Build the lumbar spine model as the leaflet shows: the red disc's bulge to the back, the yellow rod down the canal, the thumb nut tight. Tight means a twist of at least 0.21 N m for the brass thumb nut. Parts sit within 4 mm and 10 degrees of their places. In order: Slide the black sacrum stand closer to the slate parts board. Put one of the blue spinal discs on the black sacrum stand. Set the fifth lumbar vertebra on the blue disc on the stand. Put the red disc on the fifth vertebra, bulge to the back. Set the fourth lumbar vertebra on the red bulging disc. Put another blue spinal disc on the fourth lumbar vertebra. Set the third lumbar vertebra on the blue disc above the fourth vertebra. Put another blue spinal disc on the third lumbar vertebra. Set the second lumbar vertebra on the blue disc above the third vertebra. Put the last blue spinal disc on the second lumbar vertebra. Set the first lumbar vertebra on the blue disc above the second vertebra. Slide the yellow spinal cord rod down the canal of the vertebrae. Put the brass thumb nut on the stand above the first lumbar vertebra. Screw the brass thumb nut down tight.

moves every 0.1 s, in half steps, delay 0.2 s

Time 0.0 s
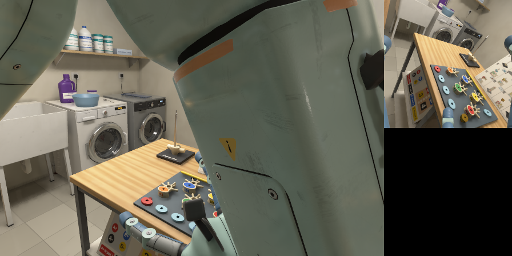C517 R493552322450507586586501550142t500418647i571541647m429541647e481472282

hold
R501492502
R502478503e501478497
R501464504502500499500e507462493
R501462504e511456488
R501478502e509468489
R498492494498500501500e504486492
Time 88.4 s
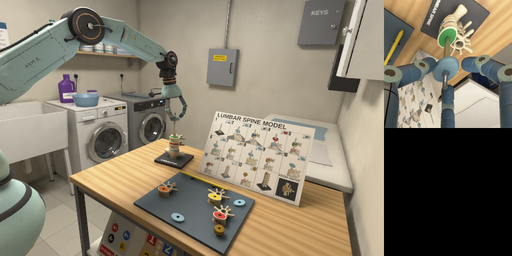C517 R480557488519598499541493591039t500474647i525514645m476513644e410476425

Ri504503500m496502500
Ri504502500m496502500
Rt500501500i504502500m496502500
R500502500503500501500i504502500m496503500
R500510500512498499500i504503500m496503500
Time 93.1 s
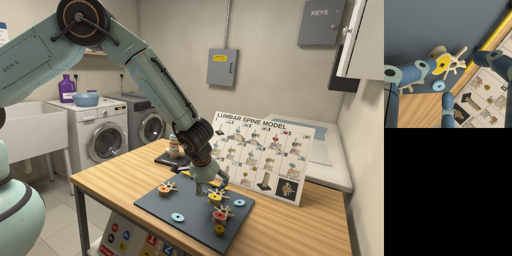C517 R517596402525587541547451574058t500475647i538522646m462521646e438480378

hold
hold
Rt500513499
Rt500521492
Rt500526485
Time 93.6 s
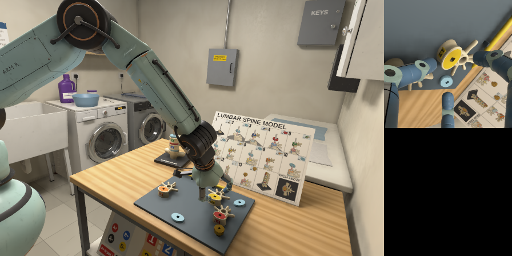C517 R519597399527587541548452573058t500475647i538522646m462521646e439481376

Rt500524482
Rt500520482
Rt500516485
Rt500514486
Rt500512481
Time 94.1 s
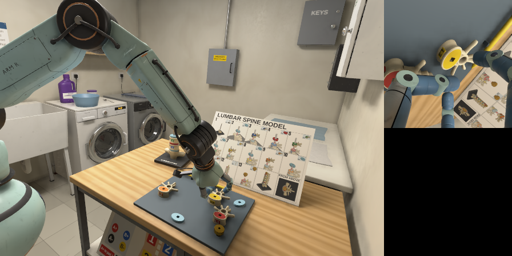C517 R519597399527588540548452573049t500510627i538522646m462521646e439481376

Rt500508488
Rt500503493
Rt500500496
hold
R501504502t500500497
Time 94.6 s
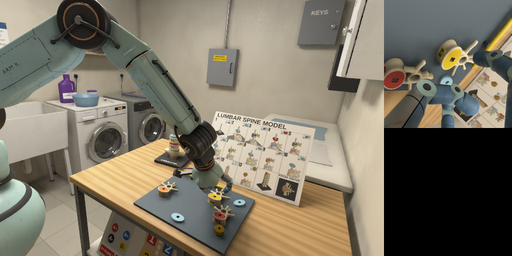C517 R519597399527588540548452573060t500527605i538522646m462521646e439481376

R503518505t500500496
R505534507t500500496
R503540508t500500497
R503538508
R502532503500500500500
R501524502t500500501
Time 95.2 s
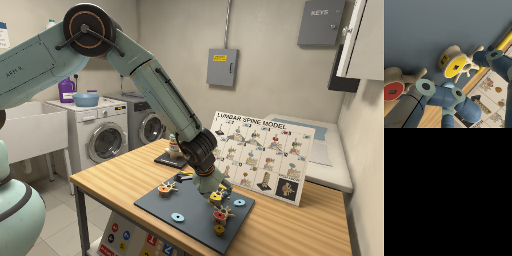C517 R519603400526588541548452573060t500527599i538522646m462521646e442485377

R500514500
Rt500501502
Rt500501502
Rt500501502
Rt500500502i491495501m508496501
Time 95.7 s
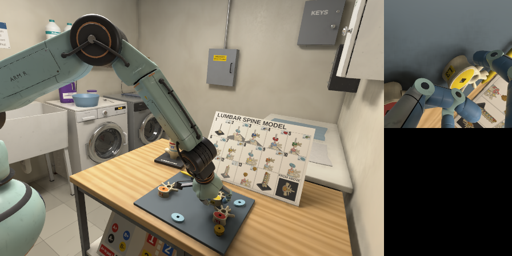C517 R520609401526588541548452573061t500528601i538522646m462521646e444489377

Rt500500501m509495501
Ri491495500m509495500
Ri494497500m506496500
Ri492496499m509495499
Ri489495497m511495498
Ri486494496m513496497
Ri485495495m515497496
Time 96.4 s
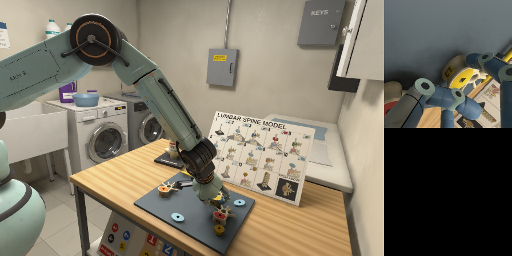C517 R520608401526588541548452573048t500528602i530516648m470515647e444489377

Ri484497495m516498495
Ri484499495m517500495
hold
hold
R501486502
R498466504
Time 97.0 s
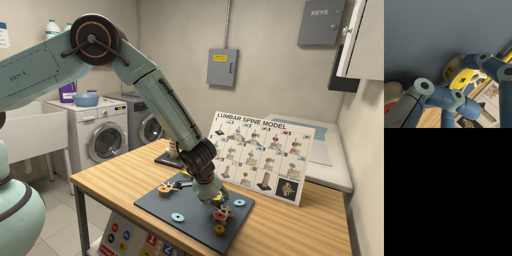C517 R520608401526588541548452573045t500528602i528514647m472516647e444489377

R492442513500498500500
R488424525
R481416540502496499500
R475420552
R470424562503496501500
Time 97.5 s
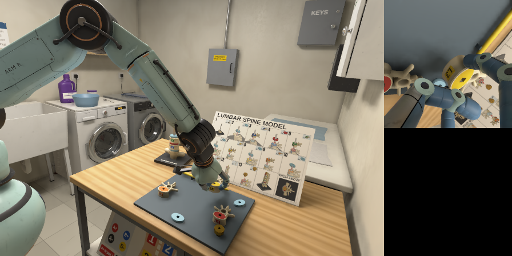C517 R518595405526587541547451574045t500528602i528514647m472516647e439481379

R468428566501496502500
R466432567501496502500
R466434570502496499500
R464434574502496499500
R464436571503496501500
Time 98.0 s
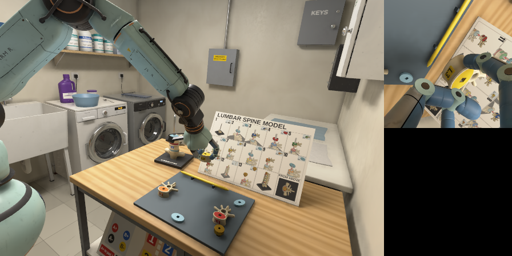C517 R510575422525587543544450575045t500528602i528514647m472516647e426468386

R464438571501496502500
R463438572500494500500
R462438575
R461442573503496501500
R460446576503496501500
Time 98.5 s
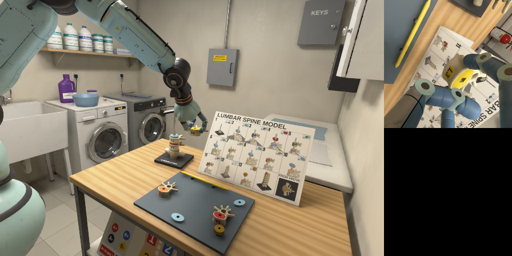C517 R500557442524586544541450576045t500528602i528514647m472516647e414459392

R461452578502496499500
R456460584502496499500
R454470585500496500500
R455480590500496500500
R459492585503496501500
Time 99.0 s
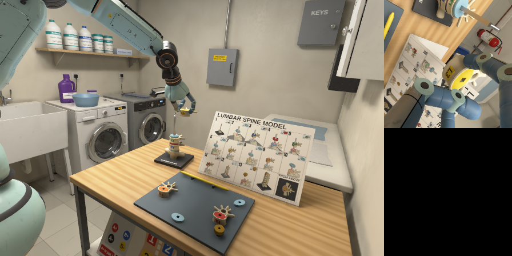C517 R488545464523586546538449577045t500528602i528514647m472516647e404454397

R466498567
R476500546502498499500
R487502524
hold
R500500500
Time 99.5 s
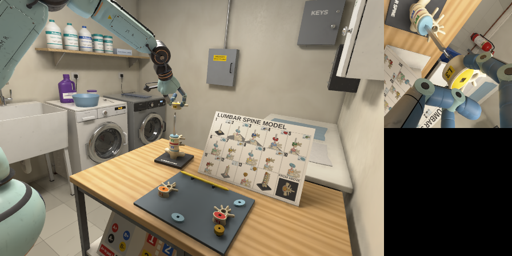C517 R479543482522586547536448578045t500528602i528514647m472516647e400455404

hold
hold
R499504498501500502500
R498508497
R498510497501502502500
R498510497
